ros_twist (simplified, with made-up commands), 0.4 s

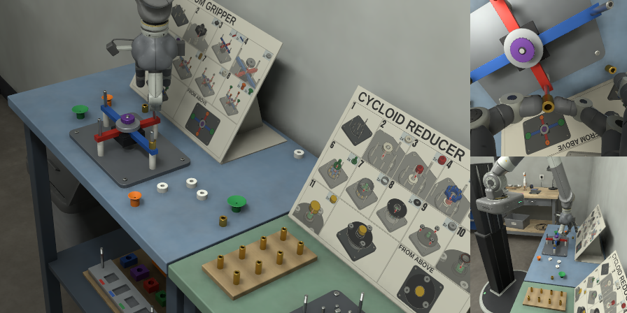R 498 178 106, 0 5 -100, 16 99 5, 10, tips 0 -19 157, 30 95 176, 0 15 160, -30 95 176. Camera 224 -1316 962, 25 80 -55, 96 -27 5

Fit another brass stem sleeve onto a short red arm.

twist: {linear: {x: -0.001, y: 0.001, z: -0.024}, angular: {x: 0.00, y: 0.00, z: 0.00}}
gripper: {position: 0.000}
thumb: {thumb_x: 0.000, thumb_y: 0.000, thumb_z: 0.000}
index: {index_x: 0.000, index_y: 0.000, index_z: 0.000}
middle: {middle_x: 0.000, middle_y: 0.000, middle_z: 0.000}
ring: {ring_x: 0.000, ring_y: 0.000, ring_z: 0.000}
